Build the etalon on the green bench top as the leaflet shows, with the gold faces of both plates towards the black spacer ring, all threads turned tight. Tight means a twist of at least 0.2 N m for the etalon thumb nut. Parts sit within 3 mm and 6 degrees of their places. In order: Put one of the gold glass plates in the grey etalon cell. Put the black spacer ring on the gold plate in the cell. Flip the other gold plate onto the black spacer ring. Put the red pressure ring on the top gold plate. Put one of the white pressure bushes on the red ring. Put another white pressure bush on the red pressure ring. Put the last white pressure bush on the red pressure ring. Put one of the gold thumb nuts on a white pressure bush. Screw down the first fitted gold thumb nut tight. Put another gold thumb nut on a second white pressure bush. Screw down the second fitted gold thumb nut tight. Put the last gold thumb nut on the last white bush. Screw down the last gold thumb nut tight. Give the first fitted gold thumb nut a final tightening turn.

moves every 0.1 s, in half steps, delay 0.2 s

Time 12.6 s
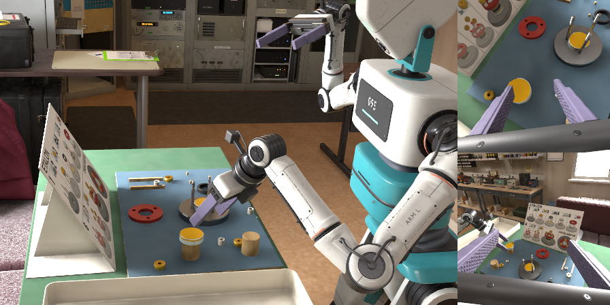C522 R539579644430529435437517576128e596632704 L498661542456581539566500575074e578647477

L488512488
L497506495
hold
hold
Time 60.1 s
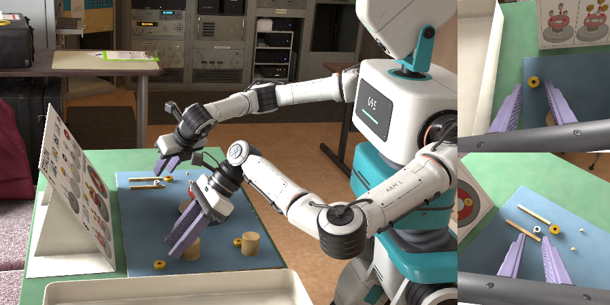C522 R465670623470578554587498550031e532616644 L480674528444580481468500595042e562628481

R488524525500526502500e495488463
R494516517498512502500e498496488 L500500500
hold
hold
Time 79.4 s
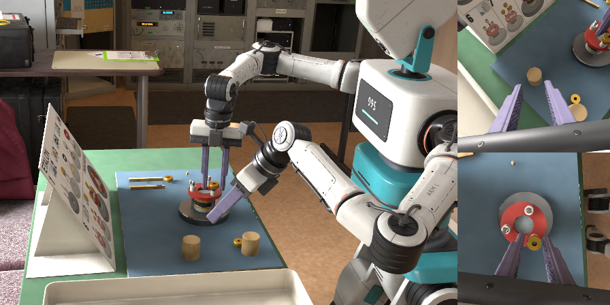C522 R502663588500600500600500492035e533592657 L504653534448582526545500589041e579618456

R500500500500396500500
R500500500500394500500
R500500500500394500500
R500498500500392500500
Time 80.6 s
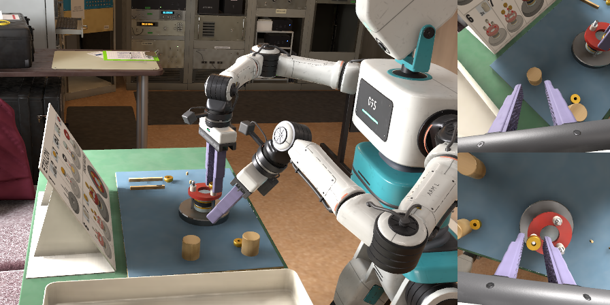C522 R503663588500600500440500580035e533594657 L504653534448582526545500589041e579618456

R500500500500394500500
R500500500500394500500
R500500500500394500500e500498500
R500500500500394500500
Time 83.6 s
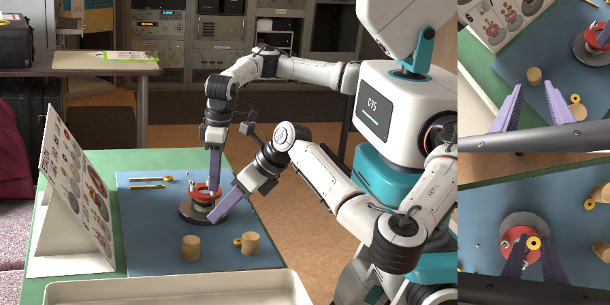C522 R503663588500600500470500404025e533595657 L505653534448582526545500589041e579618456

R498500500500608502500
R498500500500606502500
R498500500500606500500
R498500500500608500500
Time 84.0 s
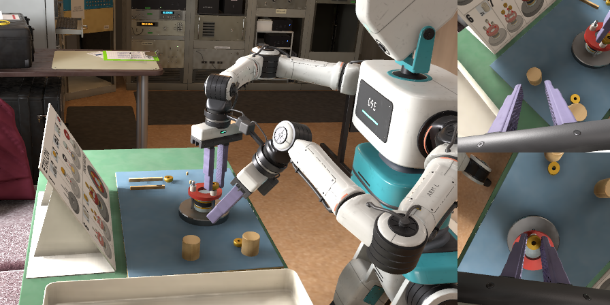C522 R503663588500600500410500457025e533595657 L504653534448582526545500589041e579618456

R498500500500608502500
R498500500500606502500
R498500500500606500500e500494500
R498500500500608500500
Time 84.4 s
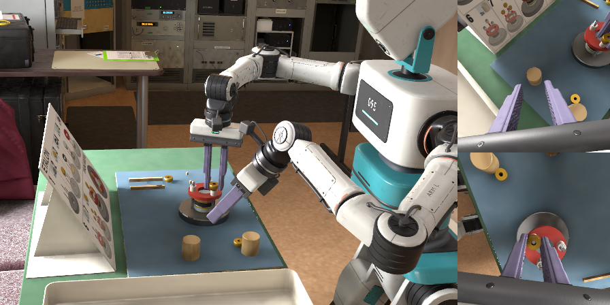C522 R503663588500600500407500537025e533595657 L505653534448582526545500589041e579618456

R498500500500608502500
R498500500500606502500
R498500500500606500500
R498500500500606500500e502492502
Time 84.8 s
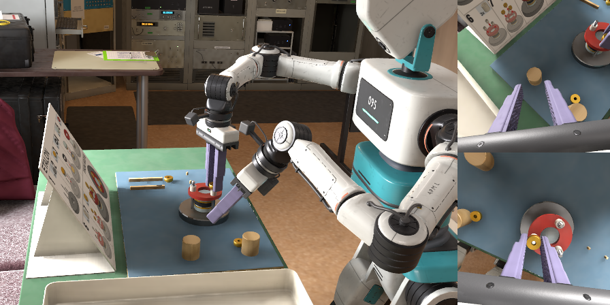C522 R503663588500600500464500593025e533594657 L504653534448582526545500589041e579618456

R498500500500606500500
R498500500500608500500
R498500500500608500500
R498500500500606500500
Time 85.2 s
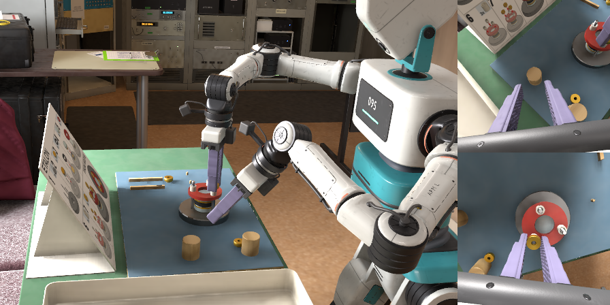C522 R503663588500600500534500594025e533593657 L505653534448582526545500590041e579618456

R498500500500606500500
R498500500500606500500
R498500500500600500510
R498500500500562500500
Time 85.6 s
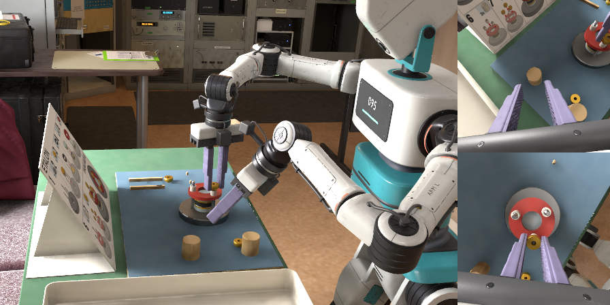C522 R503663588500600500596500529025e533593657 L505653534448582526545500589041e579618456

R498500500500520500500
hold
hold
hold
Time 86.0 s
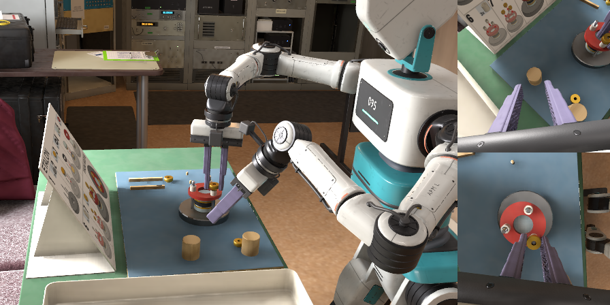C522 R502663588500600500600500492035e533592657 L504653534448582526545500589041e579618456

R502500500500492500500
R502500500500454500500e500496500
R500500500500414500500
R500500500500396500500
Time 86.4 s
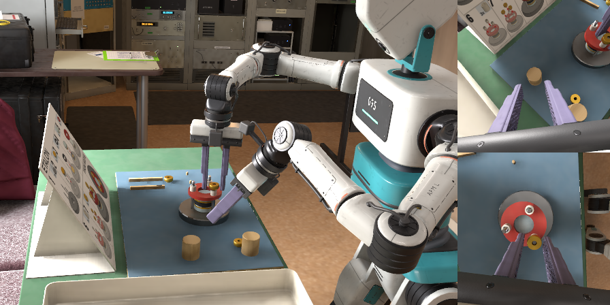C522 R502663588500600500600500499035e533592657 L504653534448582526545500589041e579618456

R500502500500394500500
R500500500500394502500
R500500500500394502500
R500500500500394500500
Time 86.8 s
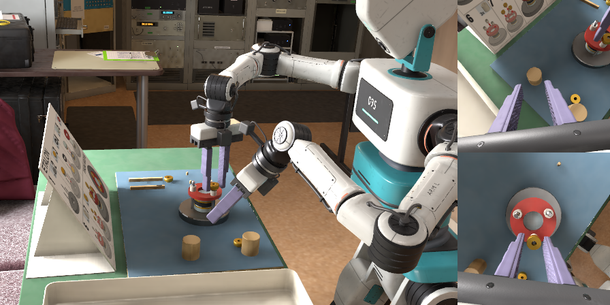C522 R502663588500600500578500562035e533593657 L504653534448582526545500589041e579618456

R500500500502394500500
R500500500500392500500
R500500500500392500500
R500500500500394500500e502496502
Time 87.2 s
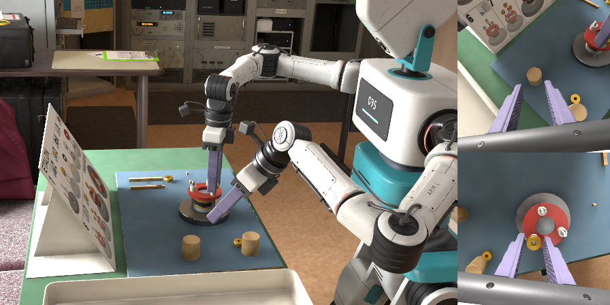C522 R502663588500600500497500600035e533594657 L504653534448582526545500589041e579618456

R500500500500394500500
R500500500500394500500
R500500500500394500500
R500500500500394500500
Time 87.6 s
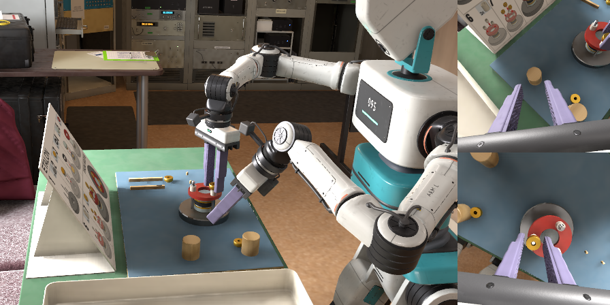C522 R502663588500600500425500566035e533594657 L504653534448582526545500589041e579618456

R500500500500392500500
R500500500500392500500
R500500500500394500500
R500500500500394500500e500496500
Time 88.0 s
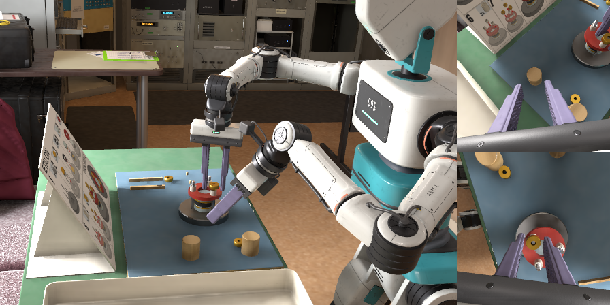C522 R502663588500600500401500489035e533595657 L504653534448582526545500589041e579618456

R500500500500394500500
R500500500500394500500
R500502500500394500500
R500500500500394500500
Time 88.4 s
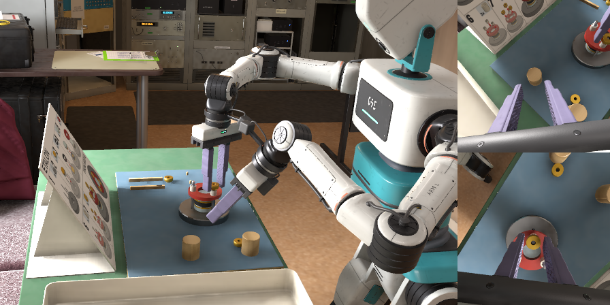C522 R502663588500600500432500427035e533595657 L504653534448582526545500589041e579618456

R500500500502392500500
R500500500502392500500
R500500500500394500500
R500500500500394500500
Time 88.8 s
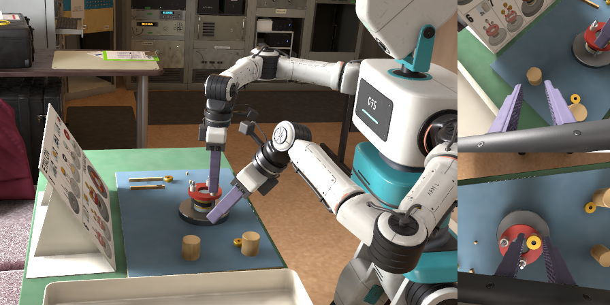C522 R502663588500600500518500402035e533596657 L504653534448582526545500589041e579618456

R500500500500400500500
R500500500500438500500
hold
hold
